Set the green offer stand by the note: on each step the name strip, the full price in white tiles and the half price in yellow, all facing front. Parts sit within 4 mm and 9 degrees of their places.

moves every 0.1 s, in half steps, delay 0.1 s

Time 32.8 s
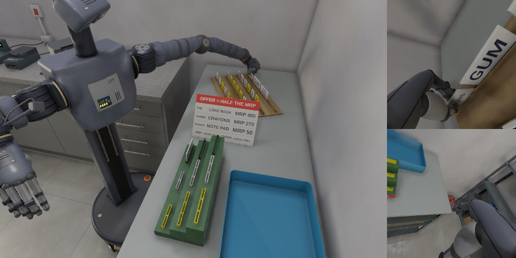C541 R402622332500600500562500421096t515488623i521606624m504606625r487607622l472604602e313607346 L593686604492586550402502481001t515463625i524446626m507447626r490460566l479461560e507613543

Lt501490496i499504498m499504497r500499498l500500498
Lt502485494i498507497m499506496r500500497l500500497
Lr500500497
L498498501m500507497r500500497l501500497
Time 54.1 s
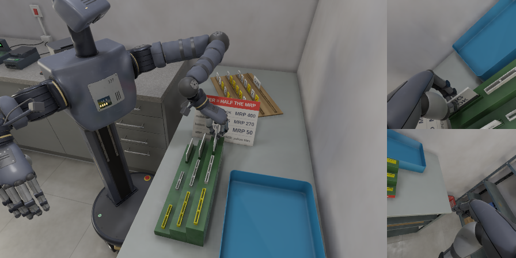C541 R402622332500600500562500421096t515488623i521606624m504606625r487607622l472604602e313607346 L520655418505600501404504529000t516461624i524446626m507447625r490458556l478458551e525595498

L500506500
L500510500
L500510500
L501510502
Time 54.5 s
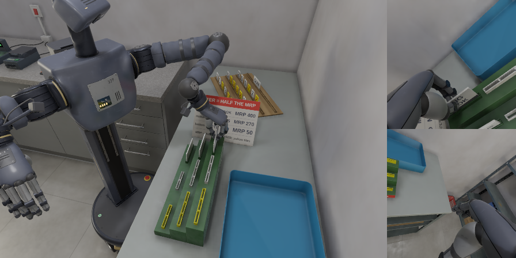C541 R402622332500600500562500421096t515488623i521606624m504606625r487607622l472604602e313607346 L520656418505600501404504528000t516461624i524446626m507447625r490458556l478458551e525596498

L501512502
L500512500
hold
hold
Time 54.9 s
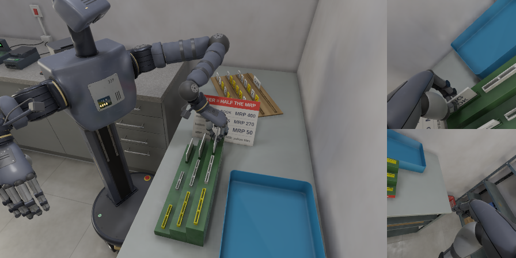C541 R402622332500600500562500421096t515488623i521606624m504606625r487607622l472604602e313607346 L520658418505600501404504528000t516461624i524446626m507447625r490458556l478458551e525597498

L498500501
hold
Lt500489496i498506497m499505497
L500502500t500496499i499502499m500502499
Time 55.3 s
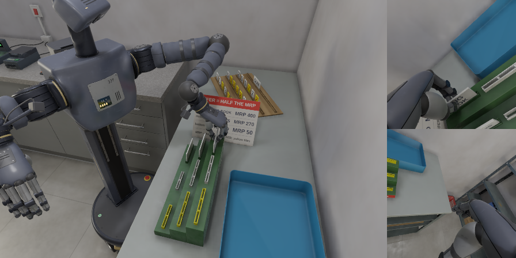C541 R402622332500600500562500421096t515488623i521606624m504606625r487607622l472604602e313607346 L520659418505600501404504528000t516461624i524446625m507447625r490458556l478458551e525597498

Lt500501500i500499500m500499500
L500502500t500502500i501498500m500498500
Lt500503500i500497500m500497500
Lt500504500i500496500m500496500
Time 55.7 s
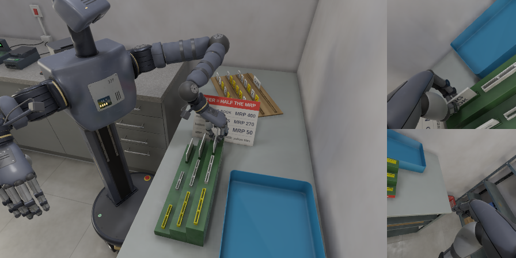C541 R402622332500600500562500421096t515488623i521606624m504606625r487607622l472604602e313607346 L520659418505600501404504528003t515463625i524444625m507445625r490458556l478458551e525597498

Lt500505500i500494500m500494500r500500503l500501501
Lm500495500r500501504l501502505
Lr500500505l500501504
L500496500r500501505l500501502
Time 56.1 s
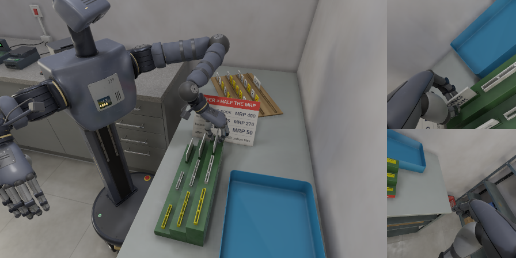C541 R402622332500600500562500421096t515488623i521606624m504606625r487607622l472604602e313607346 L520659418505600501404504528014t515468625i524438625m507439625r490458560l479460554e525597498

L500474500r500500503l500500502
L501444502r500500502e495470509
L503418513500498500500r500500502e491460523
L505402527498494501500l500500502e487460537
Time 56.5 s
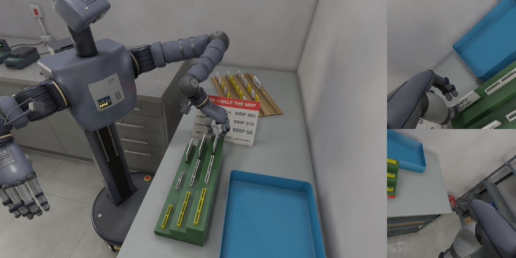C541 R402622332500600500562500421096t515488623i521606624m504606625r487607622l472604602e313607346 L520651418505600501404504528015t515468625i524438625m507438625r490458564l478460557e525594499

L509418558498492501500e484478565
L516446588500492500500r500501501e479498593
L520478608501492502500l501500501e472520612
L521498613501492502500e463534617
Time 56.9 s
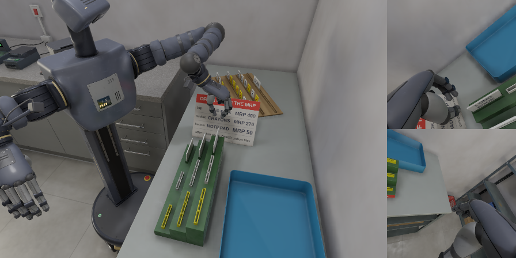C541 R402622332500600500562500421096t515488623i521606624m504606625r487607622l472604602e313607346 L523636432505600500403504523015t515468625i524438625m507438625r490459566l478460558e522590512

L520510614501492502500
L520512614500492500500l500501501
L521510613500492500500
L521512613500492500500
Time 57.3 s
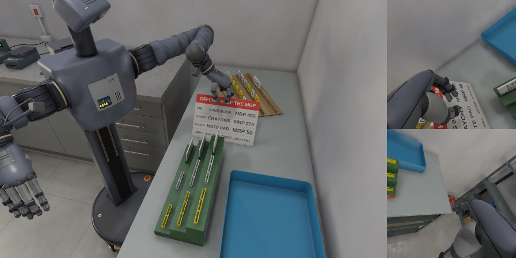C541 R402622332500600500562500421096t515488623i521606624m504606625r487607622l472604602e313607346 L527638456504600500402504517015t515468625i524438625m507438625r490460566l479461560e511599538

L521514613501492502500
L520514614501492502500
L520516614502492499500e395568567
L521516613502492499500e396566553
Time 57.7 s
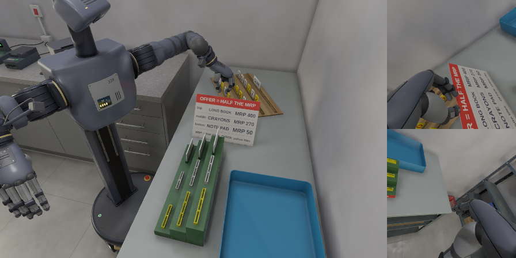C541 R402622332500600500562500421096t515488623i521606624m504606625r487607622l472604602e313607346 L532641481503600500401503512015t515468625i524438625m507438625r490460566l478461560e492613558

L521516613500492500500e400556537
L521518613500492500500e402546530
L520520611500492500500e410540520
L520522611500492500500e419532513
